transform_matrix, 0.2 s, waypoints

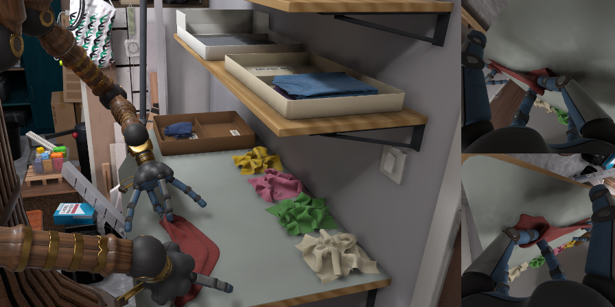R 454 -433 833, 27 61 -74, 30 68 67, 1, tips 0 -12 178, 126 0 172, -2 9 177, -126 0 172. L 454 -143 836, 28 -66 -69, -27 64 -72, 0, tips 0 12 179, 127 0 171, 0 -7 181, -127 0 172. Camera 379 -1275 1552, 21 89 -41, 98 -22 3
right matrix: -0.913 0.305 0.270 0.454 0.407 0.679 0.611 -0.433 0.003 0.668 -0.744 0.833; gripper: 0.001; thumb: 0.000 -0.012 0.178; index: 0.126 0.000 0.172; middle: -0.002 0.009 0.177; ring: -0.126 0.000 0.172
left matrix: -0.922 -0.269 0.279 0.454 -0.388 0.639 -0.665 -0.143 0.001 -0.721 -0.693 0.836; gripper: 0.000; thumb: 0.000 0.012 0.179; index: 0.127 0.000 0.171; middle: 0.000 -0.007 0.181; ring: -0.127 0.000 0.172

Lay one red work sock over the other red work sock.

right matrix: -0.913 0.304 0.271 0.454 0.407 0.679 0.611 -0.434 0.002 0.668 -0.744 0.835; gripper: 0.047; thumb: 0.000 -0.034 0.178; index: 0.142 0.000 0.160; middle: 0.000 0.035 0.178; ring: -0.142 0.000 0.161
left matrix: -0.922 -0.269 0.279 0.454 -0.388 0.639 -0.665 -0.143 0.001 -0.721 -0.693 0.838; gripper: 0.047; thumb: 0.000 0.034 0.179; index: 0.144 0.000 0.160; middle: 0.000 -0.036 0.178; ring: -0.143 0.000 0.161
